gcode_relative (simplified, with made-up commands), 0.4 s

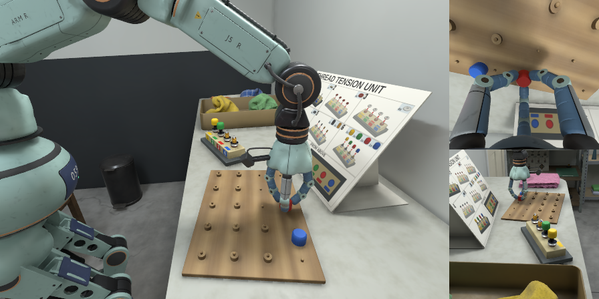R 517 -383 801, 0 0 -100, 71 71 0, 22, tips 0 -19 146, 16 9 146, -17 10 146. Camera 237 -686 1118, 37 83 -43, 90 -43 -5

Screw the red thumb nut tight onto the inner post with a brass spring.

G91 G1 X5.3 Y56.9 Z35.2 A-0.1 B0.2 C20.3 S7.1
